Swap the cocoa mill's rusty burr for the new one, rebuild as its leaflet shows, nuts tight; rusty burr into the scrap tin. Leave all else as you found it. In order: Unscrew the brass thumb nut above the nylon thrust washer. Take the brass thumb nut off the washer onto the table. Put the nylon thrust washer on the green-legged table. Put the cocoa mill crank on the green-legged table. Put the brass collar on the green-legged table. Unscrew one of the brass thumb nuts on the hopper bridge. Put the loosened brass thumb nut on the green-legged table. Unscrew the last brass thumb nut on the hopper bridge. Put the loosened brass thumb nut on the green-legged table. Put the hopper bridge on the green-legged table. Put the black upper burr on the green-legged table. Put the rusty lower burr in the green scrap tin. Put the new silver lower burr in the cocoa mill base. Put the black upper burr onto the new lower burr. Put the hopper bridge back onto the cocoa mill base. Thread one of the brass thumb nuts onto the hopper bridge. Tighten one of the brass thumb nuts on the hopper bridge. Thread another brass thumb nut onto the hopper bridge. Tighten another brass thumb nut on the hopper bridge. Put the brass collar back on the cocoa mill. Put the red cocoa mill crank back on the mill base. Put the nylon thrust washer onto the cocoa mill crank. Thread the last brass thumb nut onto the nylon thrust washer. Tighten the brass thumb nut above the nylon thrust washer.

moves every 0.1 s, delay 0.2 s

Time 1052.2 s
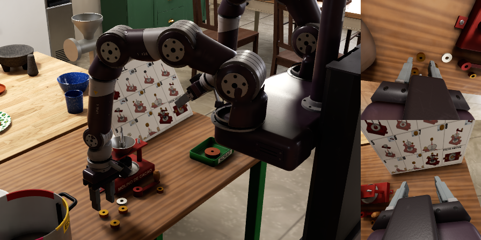C527 R503686652443570542559500581070e545578621 L444721542500600500564500577043e463596536

L500517500
L501510500
hold
hold
hold
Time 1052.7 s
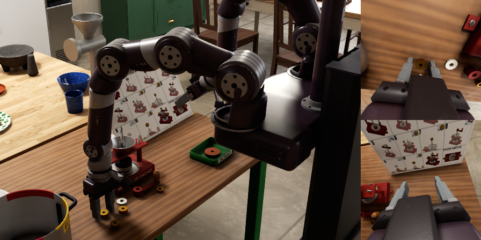C527 R502686652443570542559500581070e545578621 L443730542500600500564500577043e462605536

L501499499500499500472
hold
hold
hold
hold
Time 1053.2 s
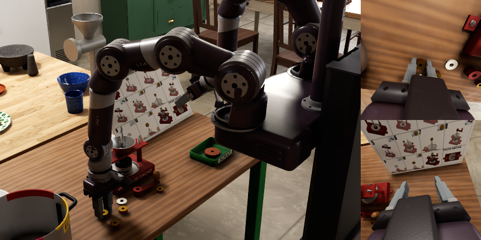C527 R503686652443570542559500581070e545578621 L443730542500600500564500577025e462605536

hold
L501488501500491500500
L501477502500480500500
L501471509500464500500
L500470517500451500500
L499472524500445500500
L500474529501444500500
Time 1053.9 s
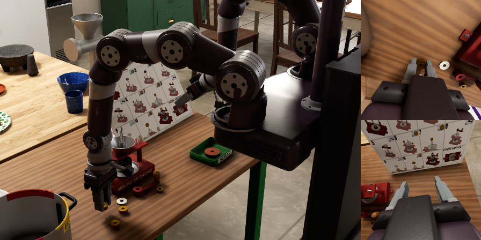C527 R502686651443570542559500581070e545578621 L443722544500600500536500593025e463597537

L500475531501444500500
L499476531501444499500
L498475531501443500500
L499475530500444500500
L499475531500445500500
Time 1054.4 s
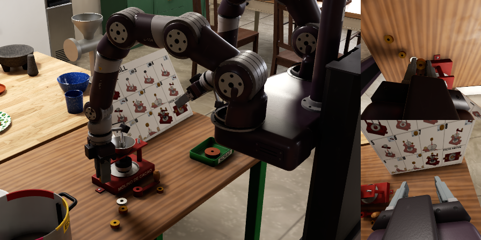C527 R503686652443570542559500581070e545578621 L442708559500600500436500576025e469587546

L500477530501445500500
L499483526501445500500
L499491521500447500500
L500502514500455500500
L500509507501465500500
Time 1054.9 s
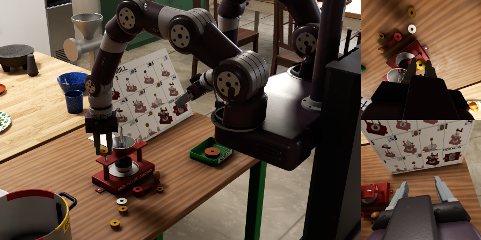C527 R503686652443570542559500581070e545578621 L441696576500600500402500480025e474581553

L501507502501480500500
L501502499
hold
hold
hold
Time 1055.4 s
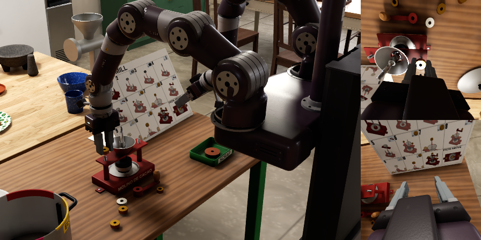C527 R503686652443570542559500581070e545578621 L440698580501600500426501433025e474584556

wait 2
L501500499
L501502499
L501504500
L501504500
L501504499
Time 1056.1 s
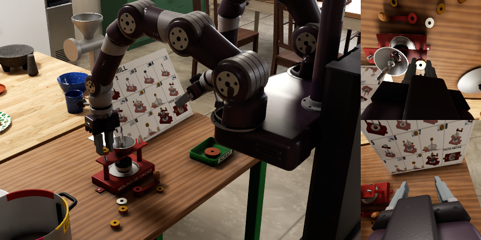C527 R503686652443570542559500581070e545578621 L440699580501600500426501433025e474585556

L501504499
L501504499
L501504500500500501500
L501504500
L501504499
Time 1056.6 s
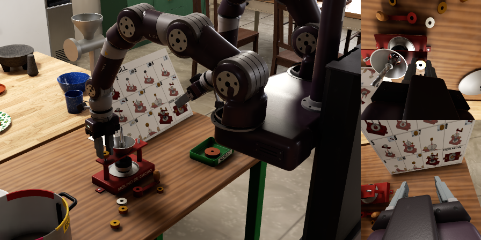C527 R503686652443570542559500581070e545578621 L440702580501600500426501433025e474587556

L501503499
hold
hold
hold
L501501499500523500500
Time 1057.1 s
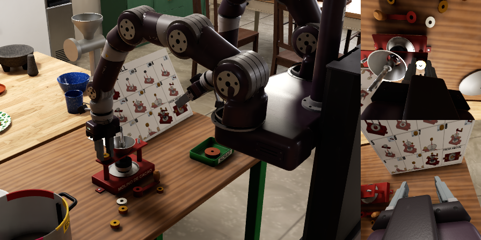C527 R503686652443570542559500581070e545578621 L440703580500600500426500433025e473589556

L501501499500546500500
L501502499500554500500
L501502499500555500500
L501502499500555500500
L501502500500554500500
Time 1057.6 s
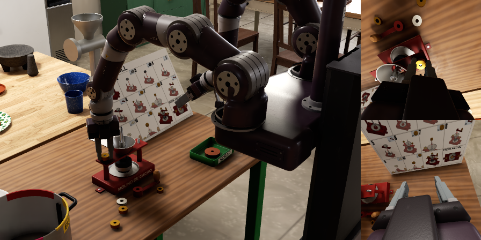C527 R503686652443570542559500581070e545578621 L440703580500600500402500482025e474589556

L501502500500555500500
L502502500500555500500
L502502500500555500500
L502502500500555500500
L502502499500555500500
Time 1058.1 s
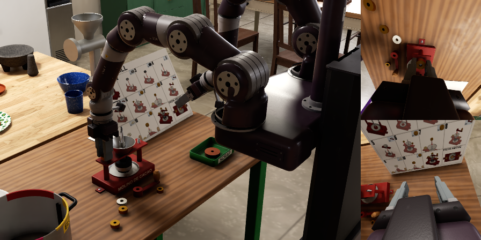C527 R503686652443570542559500581070e545578621 L440703580500600500435500576025e474589556

L502502499500555500500
L502502499500555501500
L502502499500555501500
L502502499500555500500
L502502499499554500500
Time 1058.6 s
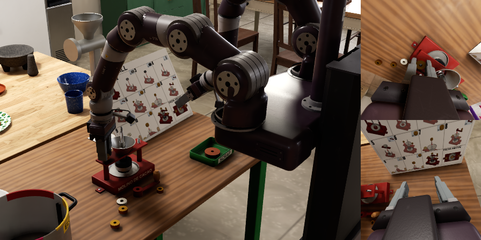C527 R503686652443570542559500581070e545578621 L440704580500600500534500594025e474589556

L502502499499555500500
L502502499499555500500
L502502498500555500500
L502502498500555500500
L502502498499555501500
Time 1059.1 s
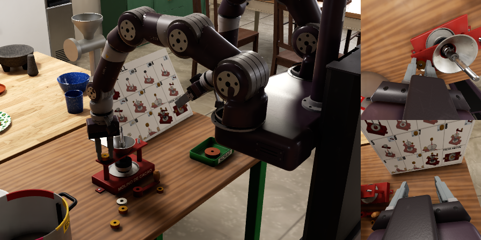C527 R503686652443570542559500581070e545578621 L440704580500600500598500518025e474589556

L502502498499555501500
L502502498500555500500
L501502498500555500500
L501502498500555500500
L501502498500555500500
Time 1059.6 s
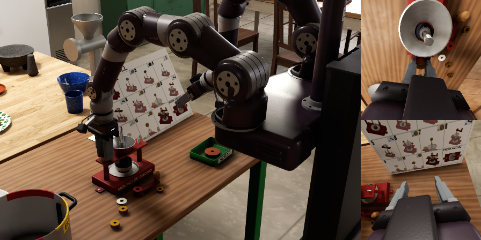C527 R503686652443570542559500581070e545578621 L440704580500600500565500424025e474589556

L501502498500555501500
L501502499500551500500
L501502499500531500500
L501502499500511500500
hold
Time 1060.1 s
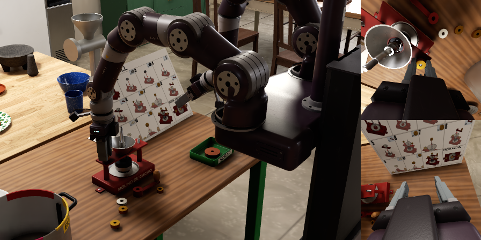C527 R503686652443570542559500581070e545578621 L440704580500600500469500405025e474590556

hold
L500499499
hold
hold
hold
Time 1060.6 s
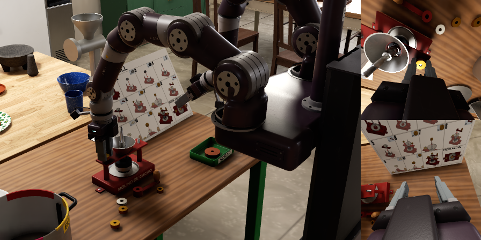C527 R503686652443570542559500581070e545578621 L440704580501600500460500408025e474590556

L501499499
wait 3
L501499499500496500510
L501500499500475500508
L501501499500453500500
L501500500500444500500
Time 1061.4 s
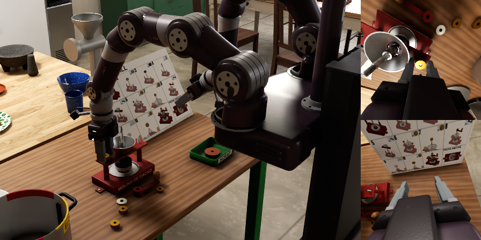C527 R503686652443570542559500581070e545578621 L440704580501600500467500406035e474590556

L501499500500442500500
L501498500500442500500
L501498499500442500500
L501499499500442500500
L501499499500442500500
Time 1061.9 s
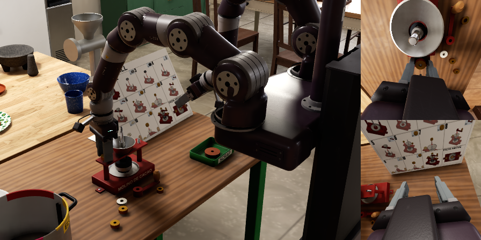C527 R503686652443570542559500581070e545578621 L440704580500600501568501427033e474590556

L501499499500442500500
L501498499500442499500
L501498500500442499500
L501499500500442500500
L501500499500442500500
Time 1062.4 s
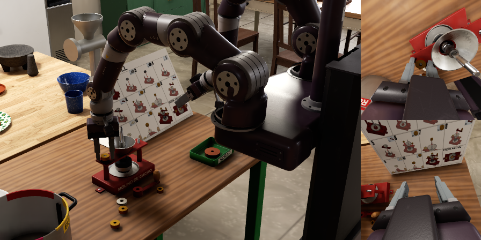C527 R503686652443570542559500581070e545578621 L440704580500600500596500529033e474589556

L501499499500442500500
L501499499500441500500
L501499500500442500500
L501499500500442500500
L501499499500442500500
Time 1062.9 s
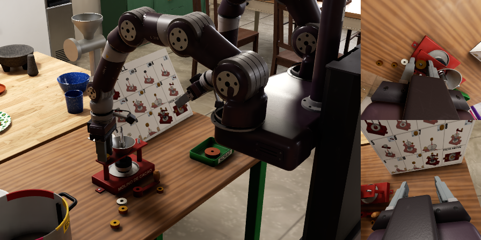C527 R503686652443570542559500581070e545578621 L440704580500600500515500599033e474590556

L501499499501442500500
L501499500501442500500
L501499500500442500500
L501499499500442500500
L501499499500442500500
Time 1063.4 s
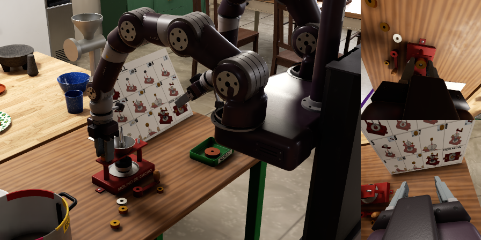C527 R503686652443570542559500581070e545578621 L440704580500600500418500557033e474590556

L501499500500442500500
L501499500500442500500
L501499499500446500500
L501499499500467501500
L501499499500493501482
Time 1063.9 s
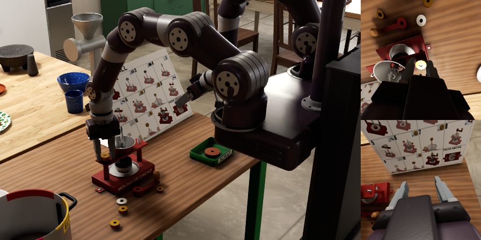C527 R503686652443570542559500581070e545578621 L440704580501600500413501451033e474590556

L501499500500524500500
L501499500500547500500
L501499500500556500500
L501499500500558500500
L501499500500559500500
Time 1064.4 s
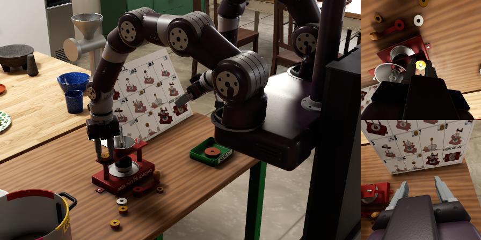C527 R503686652443570542559500581070e545578621 L440704580500600500402500478027e474590556

L502499500500559500500
L502499500500558500500
L502499500500558500500
L502499499500558500500
L502499499500558500500
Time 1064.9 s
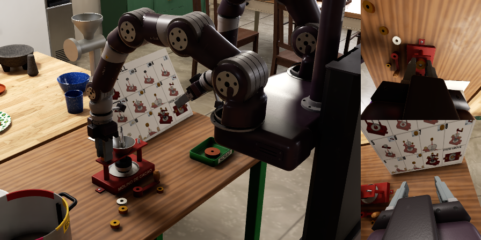C527 R502686652443570542559500581070e545578621 L440704580500600500438500579027e474590556

L502499499500558500500
L503499499500558500500
L503499499500558500500
L502499499500558500500
L502499499500558500500
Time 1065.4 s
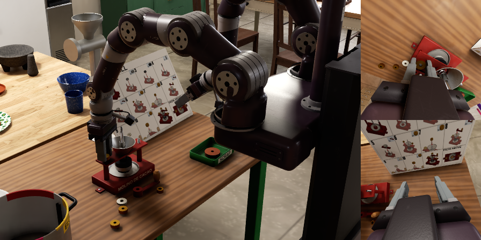C527 R503686652443570542559500581070e545578621 L440704580500600500544500590027e474590556

L502499498500559500500
L502499498500559500500
L502499498500558500500
L502499498500558500500
L501499498500558500500
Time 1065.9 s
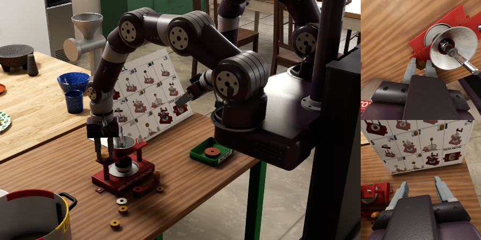C527 R503686652443570542559500581070e545578621 L440704580500600501600500499027e475590556

L501499498499558500500
L501499498500558501500
L501499498500558500500
L501499498500558500500
L501499499500558501500
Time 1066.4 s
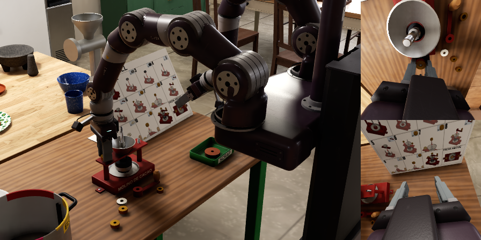C527 R503686652443570542559500581070e545578621 L440704580500600500543500410027e474590556

L501499499500554501500
L501499499500534500500
hold
hold
L501499499500500500500
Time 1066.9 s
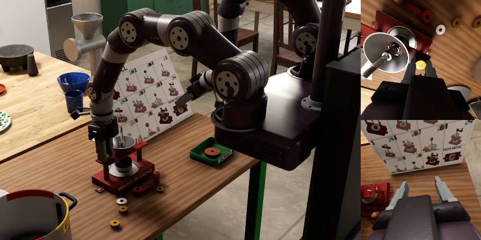C527 R503686652443570542559500581070e545578621 L440704580500600500460500408027e475590556

hold
L501499499500496500510
L501499499500475500506
L501499500500453500500
L501499500500444500500
L501499499500442500500
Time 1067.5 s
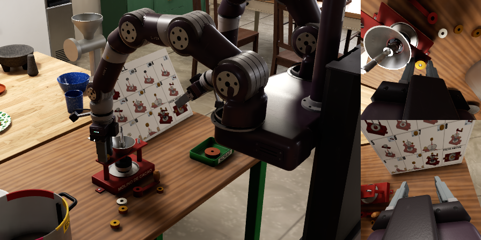C527 R503686652443570542559500581070e545578621 L440704580500600500485500401033e475590556

L500499499500442500500
L500499500500442500500
L501499500500442500500
L501499499500442500500
L501499499500442500500
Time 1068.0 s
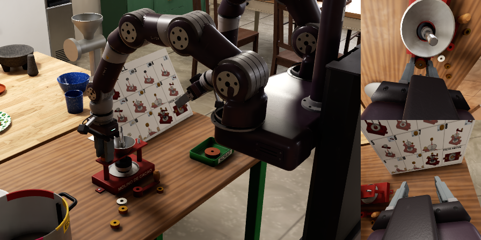C527 R503686652443570542559500581070e545578621 L440704580500600500582500443033e475590556

L501499500500442500500
L501499500500441500500
L501499499500442500500
L501499499500442500500
L501499499500442500500
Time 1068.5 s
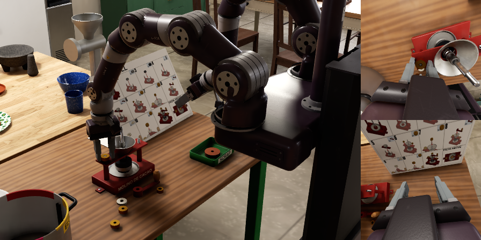C527 R503686652443570542559500581070e545578621 L440704580500600500587500550033e475590556

L501499500500442500500
L501499500500442500500
L501499499501442500500
L501499499501442500500
L501499499500442500500
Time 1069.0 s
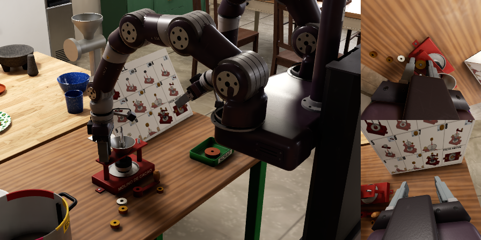C527 R503686652443570542559500581070e545578621 L440704580500600499493501600033e475591556

L501499499500442500500
L501499500500442500500
L501499500500442500500
L501499499500442500500
L501499499500442500500
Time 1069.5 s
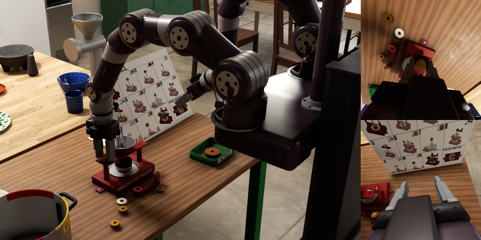C527 R503686652443570542559500581070e545578621 L440704580500600500407501537033e475591556

L501499500500442501500
L501499500500446501500
L501499499500467500500
L501499499500493500482
L501499499500523500500
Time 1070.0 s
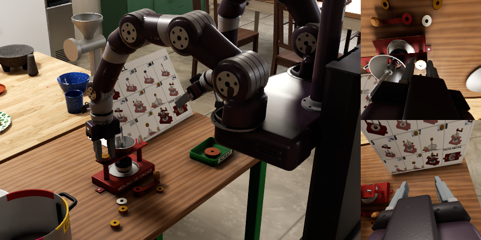C527 R503686652443570542559500581070e545578621 L440704580500600500421500439033e475591556

L501499499500547500500
L501499499500557500500
L501499499500558500500
L502499499500558500500
L502499499500559500500
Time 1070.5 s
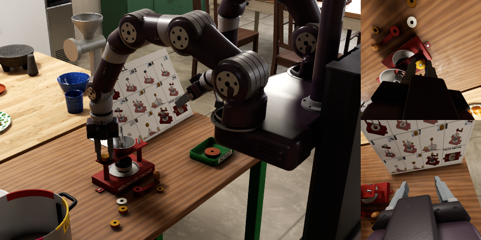C527 R503686652443570542559500581070e545578621 L440704580500600500400500501026e475591555

L502499499500559500500
L502499499500558500500
L502499499500558500500
L502499499500558500500
L502499499500558500500
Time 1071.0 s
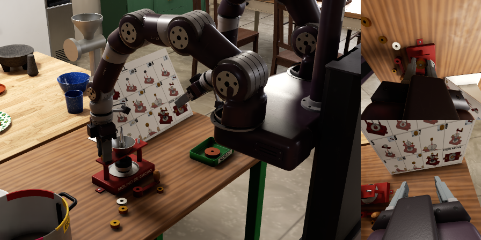C527 R502686652443570542559500581070e545578621 L440704580500600500457500590026e475591556

L502499499500558500500
L502499499500558500500
L502499499500558500500
L502499499500558500500
L502499499500558500500
